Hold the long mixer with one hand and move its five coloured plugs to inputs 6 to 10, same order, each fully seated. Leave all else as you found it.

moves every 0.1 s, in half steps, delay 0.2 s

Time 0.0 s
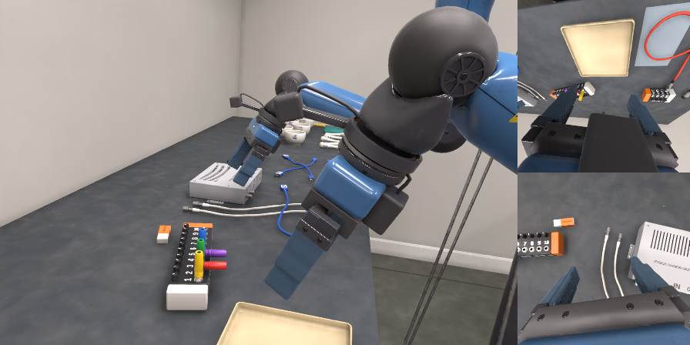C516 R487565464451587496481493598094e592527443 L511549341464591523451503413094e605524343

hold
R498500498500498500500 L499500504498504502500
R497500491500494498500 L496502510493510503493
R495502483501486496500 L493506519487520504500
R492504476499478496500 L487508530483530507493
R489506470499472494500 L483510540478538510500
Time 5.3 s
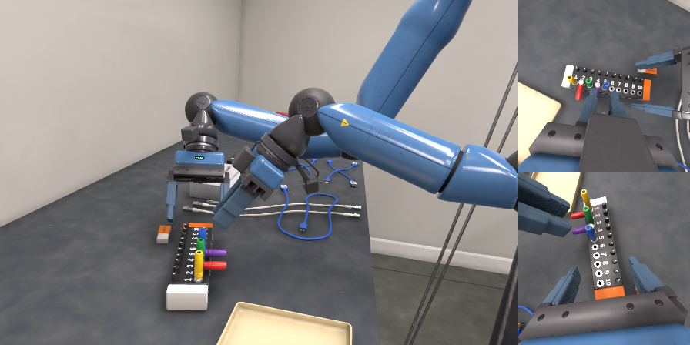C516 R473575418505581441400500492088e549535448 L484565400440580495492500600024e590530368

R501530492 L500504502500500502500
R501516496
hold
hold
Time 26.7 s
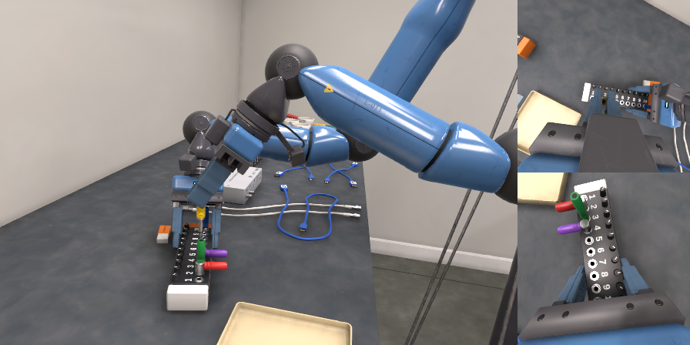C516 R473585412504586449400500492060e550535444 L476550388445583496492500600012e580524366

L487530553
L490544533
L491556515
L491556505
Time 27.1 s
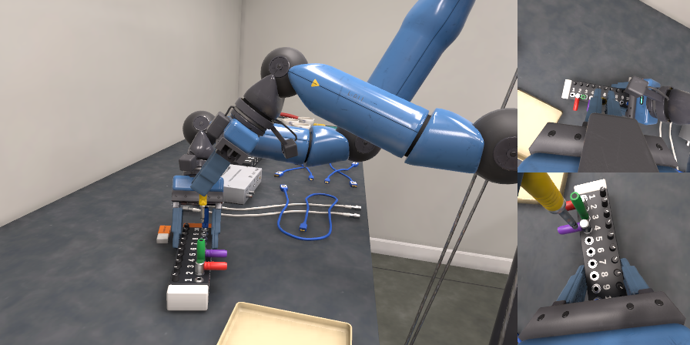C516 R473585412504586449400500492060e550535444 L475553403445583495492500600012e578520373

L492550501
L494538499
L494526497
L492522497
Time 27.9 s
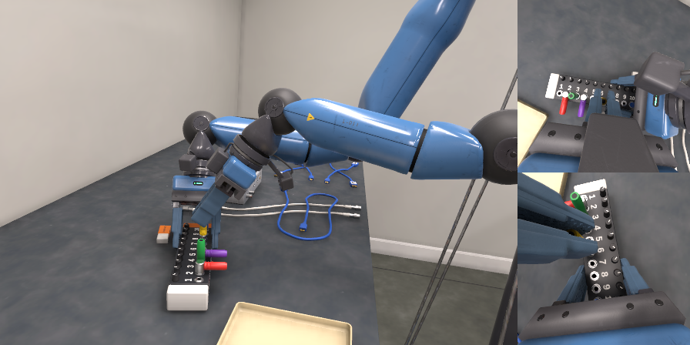C516 R473585412504586449400500492060e550535444 L475568405445583496492500600012e579521373

hold
hold
L494520499500500498500
L494532499
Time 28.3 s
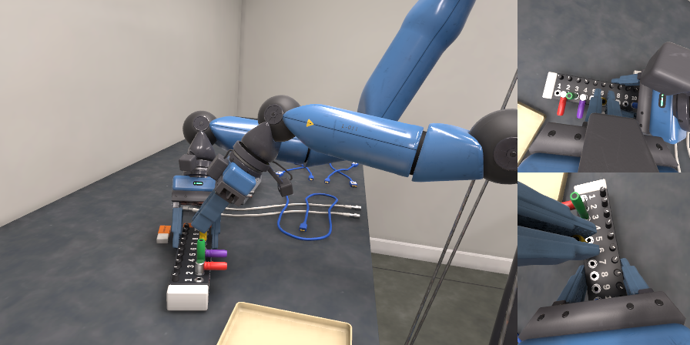C516 R473585412504586449400500492060e549535444 L475570405445583496492500600012e579521373

L494544499501500496500
L494552499
L496542499
hold
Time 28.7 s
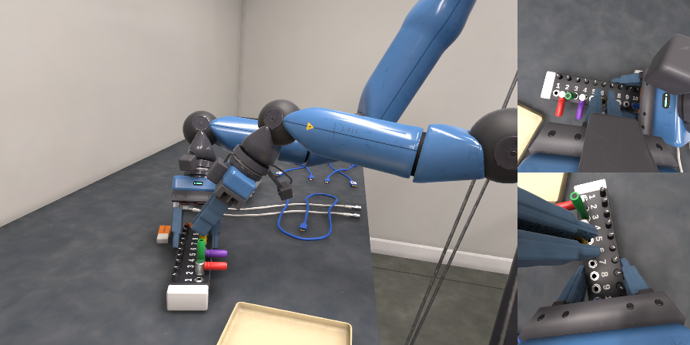C516 R473585412504586449400499492060e549535444 L475572405444583495492500600012e578521373

hold
L494522499501500496500
L494514499500500498511
R506544489 L494510499500500500500
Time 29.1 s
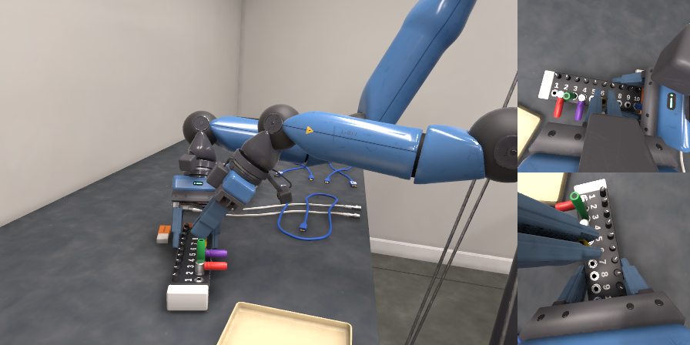C516 R473585412504586449400499492060e549535444 L475574405444583495492500600012e578521374

hold
hold
L494502499
L508488499501500496500
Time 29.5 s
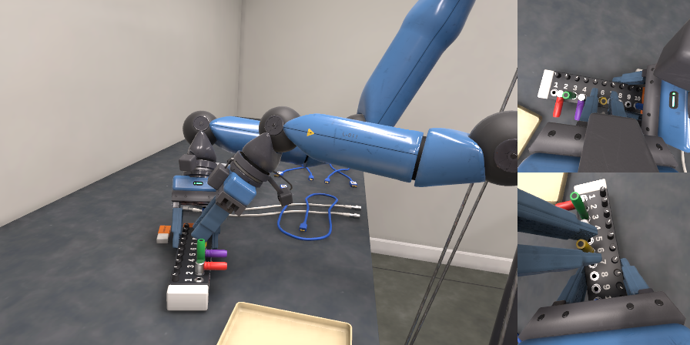C516 R473585412504586449400500492060e550535444 L475574405444582495492500600023e579522373

L523476498
L527478482501502496500
L525492462
L518510432
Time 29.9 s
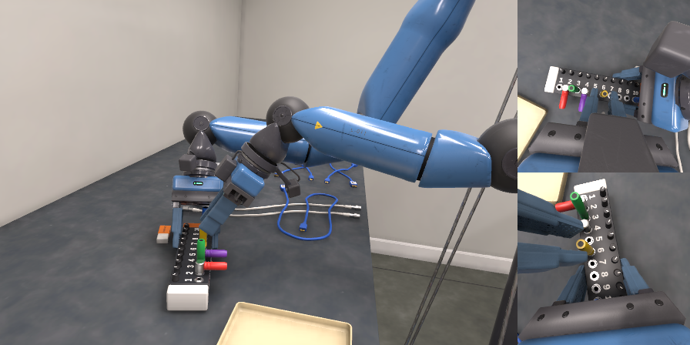C516 R473585412504586449400500492060e550535444 L480570405445583496492500600023e582524373

L514526415
L506536432500498498500
L495542459
L489548480
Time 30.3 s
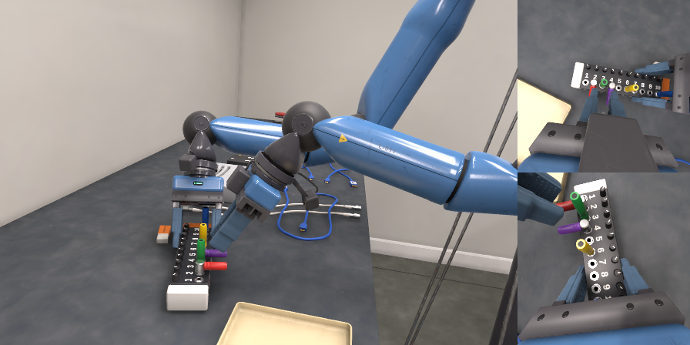C516 R473585412504586449400500492060e550535444 L485572390445584496492500600023e590530365

L487546494
L488530498
hold
L494506499
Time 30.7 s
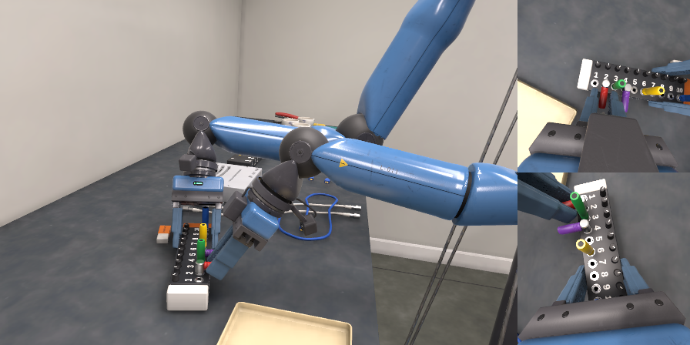C516 R473585412504586449400500492060e550535444 L484580386446584495492500600023e591531362

hold
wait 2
L492506499500500498477
hold
hold
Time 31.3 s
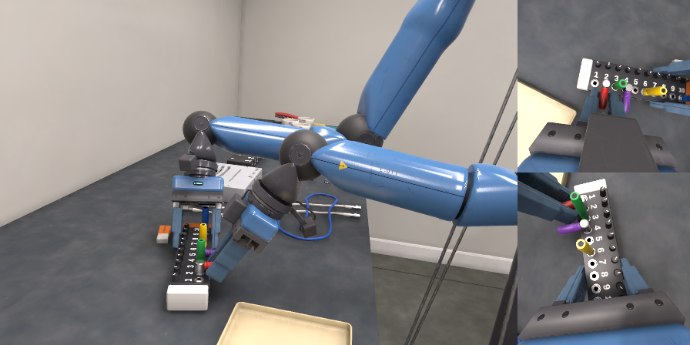C516 R473585412504586449400500492060e550535444 L484581386446584496492500600023e591531362

hold
hold
hold
hold
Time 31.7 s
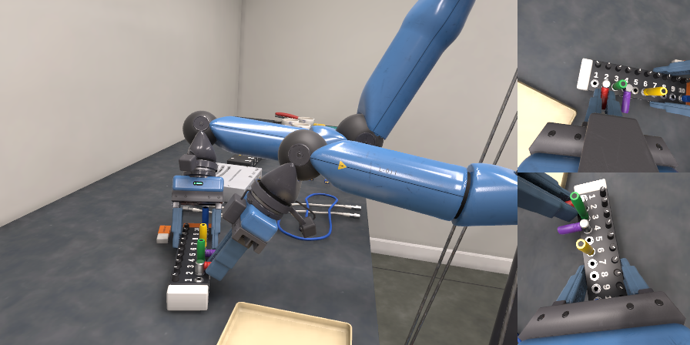C516 R473585412504586449400500492060e550535444 L484581386446584496492500600012e590531362

hold
L494500499500500502500
L492494499499500504500
L492486499499500504500
L492478499
L492474499
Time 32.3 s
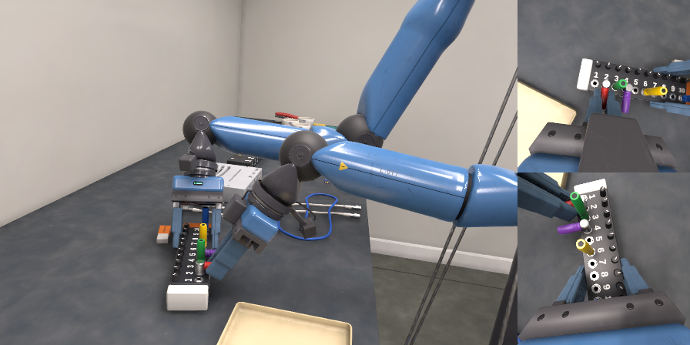C516 R473585412504586449400500492060e550535444 L484581386445584496492500600012e591532362

L492476499501500506500
L494476499501500508500
L494480499499500506500
L494490499499500504500
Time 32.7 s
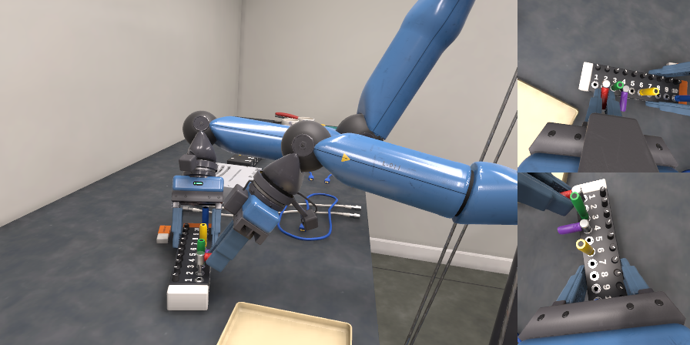C516 R473585412504586449400500492060e550535444 L484576386444583496492500600012e592532362

L494500499
hold
hold
R503526494 L492492499499500494500
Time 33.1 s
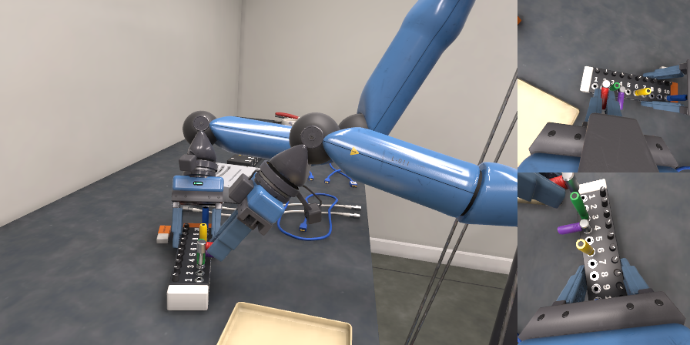C516 R473585412504586449400500492060e550535444 L484572386440580495492500600012e593533362

R500510500500500500510 L490476498498500489500
R500506502 L492466499499500492500
L498464502
L501462506
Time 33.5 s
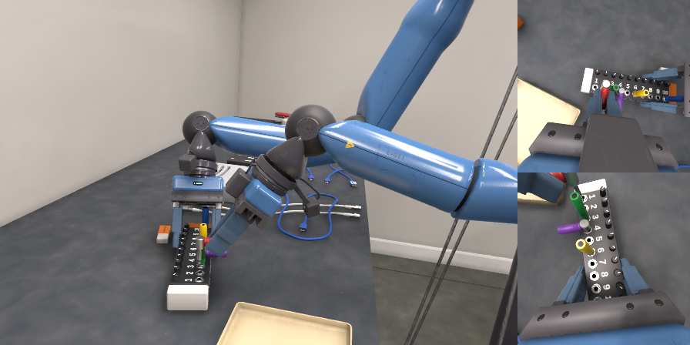C516 R473585412504586449400500492060e550536444 L483569386443582495492501600012e591532362

L500462512
L499470518
R500500498 L498480526
L497488532
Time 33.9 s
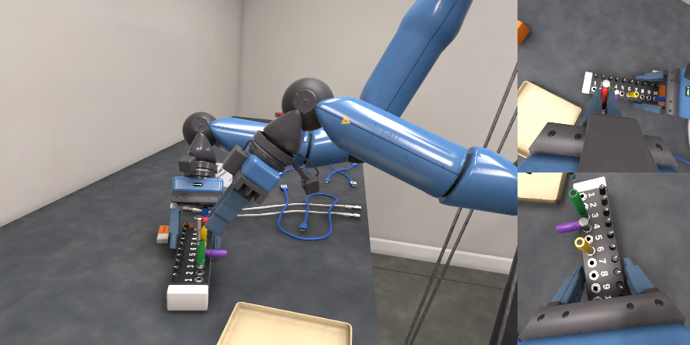C516 R473586413504586449400500492070e551536445 L483561387444583495492501600012e589530364

R500500502 L498494538
R500496514494500499500 L497496540
R500494526490500498500 L497498542
R499492530488500498500 L497502540
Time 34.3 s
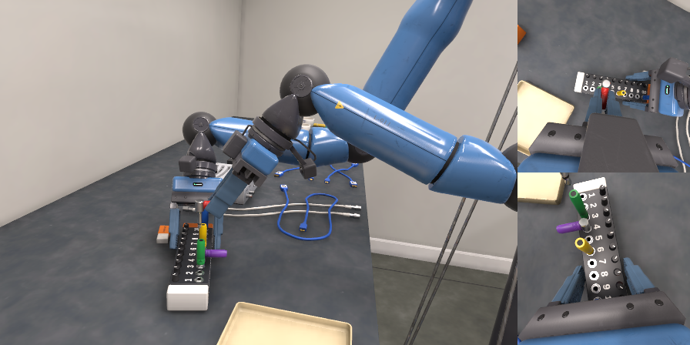C516 R473586413504586449400500492070e551536445 L482557394444583495492501600012e587528367

R499492528490500498490 L497504540
R499496516494500501500 L498506536
L499510532
R502500500 L498518526
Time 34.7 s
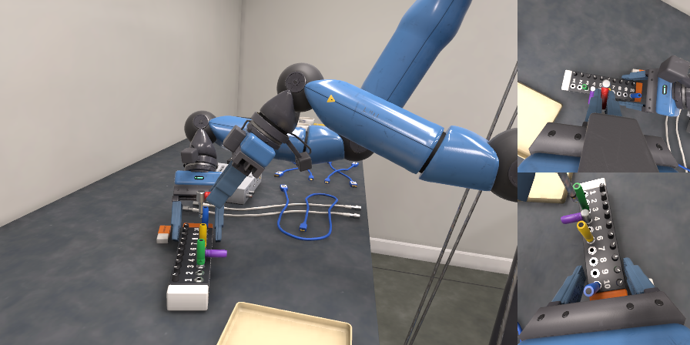C516 R473584419505582442400500492070e550535448 L482557403444583495492501600012e584526372

L499526520
L500530514
R502502498 L501532508
R503512496502500498500 L502534502
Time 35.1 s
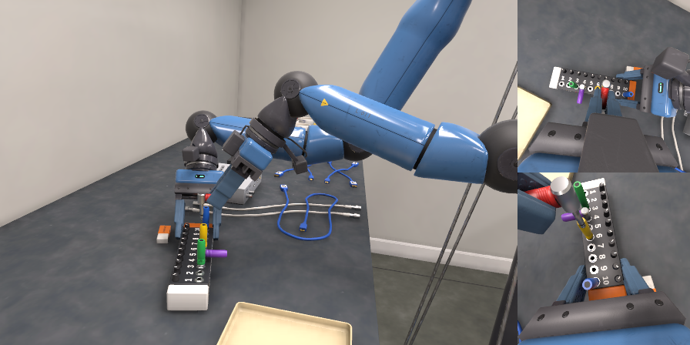C516 R473584419504581441400499492060e550535448 L481561409444583495492501600012e583524375

R503524494506500499488 L502534500
R503522494 L500530500
R503524494 L498526500
L496516499
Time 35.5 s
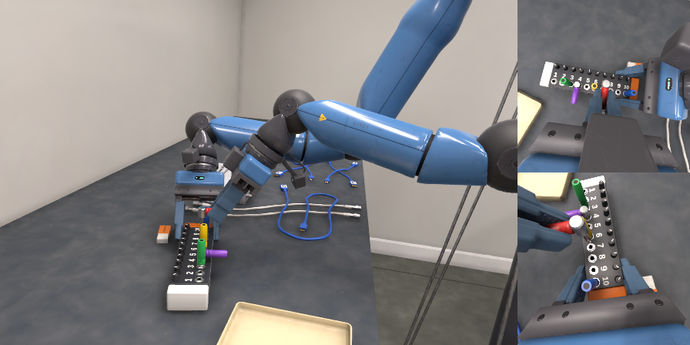C516 R473585419504582443400500492060e550535448 L481569410444583495492501600012e584524375

hold
hold
hold
hold
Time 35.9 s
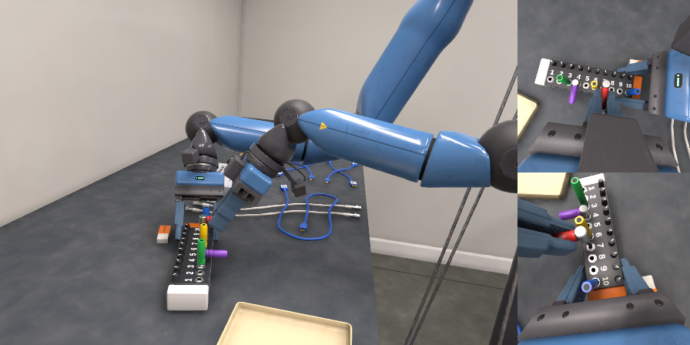C516 R473585419504583444400500492060e550535448 L482572411444583495492501600012e584524375

L496502499
L498500500
L500498500
hold
R503524492
hold
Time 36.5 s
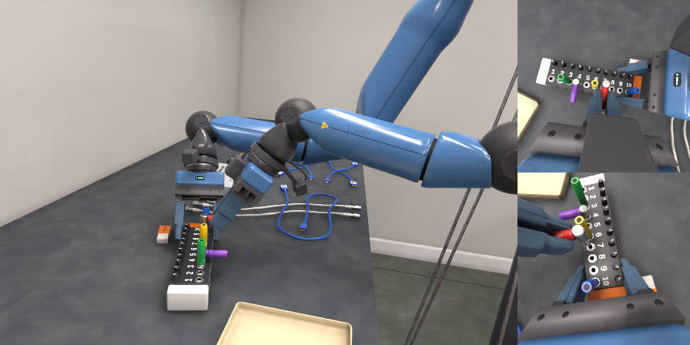C516 R473585419504583444400500492060e550535448 L482571410444583495492501600012e584525375

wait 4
L496510499
L496516499
L496520499
L496522499
L496522499500502498500
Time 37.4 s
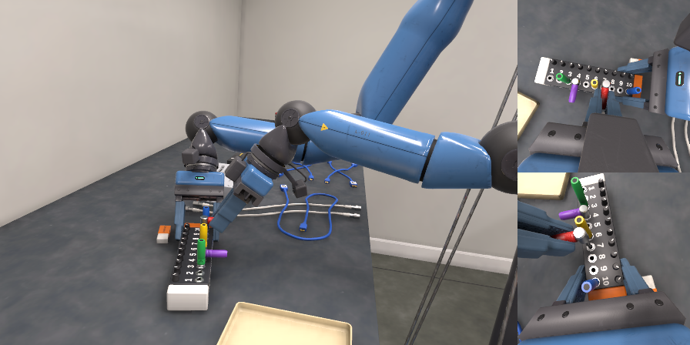C516 R473585419504583444400500492060e550535448 L482573411444583495492501600012e584525375

L496522499
L496516499
L496514499
hold
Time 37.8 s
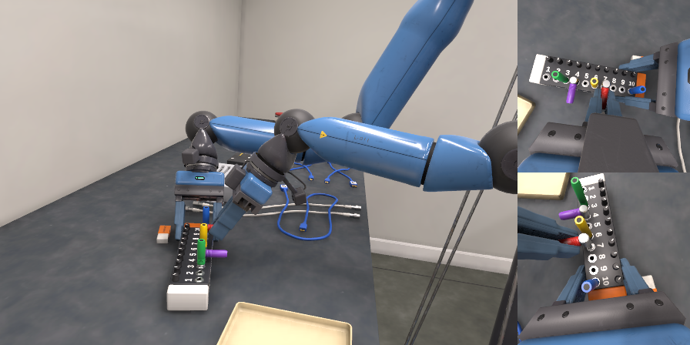C516 R473585419504583444400500492060e549535448 L482576411444583495493501600012e584524374

hold
L496514499499500496500
L496522499499500492500
L496530499
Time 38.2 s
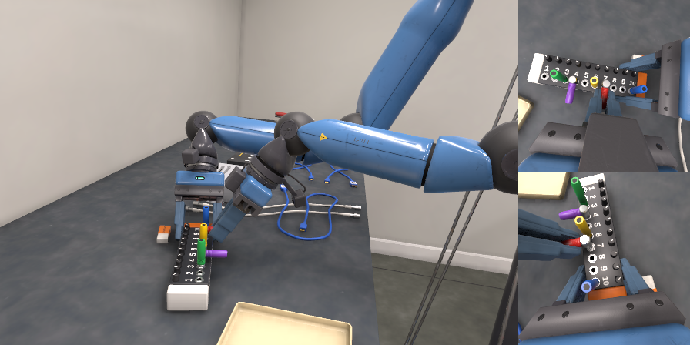C516 R473585419504583444400500492060e549535447 L482577411444583495493501600012e584524374

L494534499501500492500
L494540499
L494540499
L494530499
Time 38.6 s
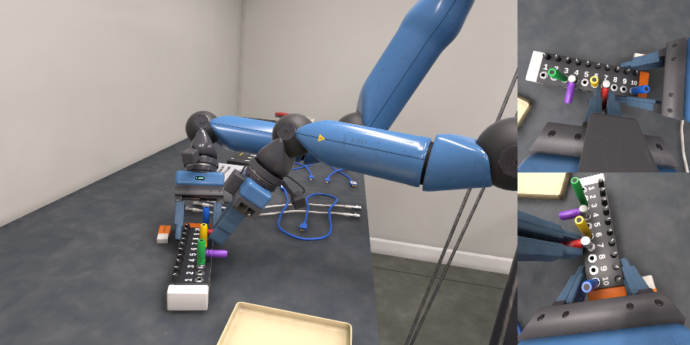C516 R473585419504583444400500492060e549535448 L482579410446584495492501600012e583523375

hold
R503524492500500498500
hold
hold
